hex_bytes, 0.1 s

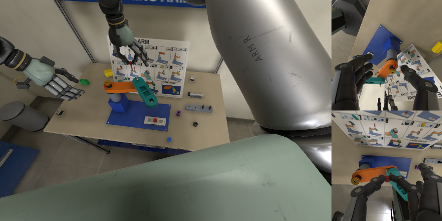R -164 348 467, 3 100 0, 100 -3 2, 6, tips 0 -12 145, 23 78 145, 0 12 146, -23 78 145. L -378 373 333, 37 91 18, -43 0 90, 65, tips 0 42 145, 23 -40 147, 0 -40 147, -23 -40 147. Base. Camera 1482, 0 86 51, 100 0 0

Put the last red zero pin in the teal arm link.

80980480A800800800FFF8008008008008008008008008008008008008008008008008008007B4800800800800800800800800800800800800800800800
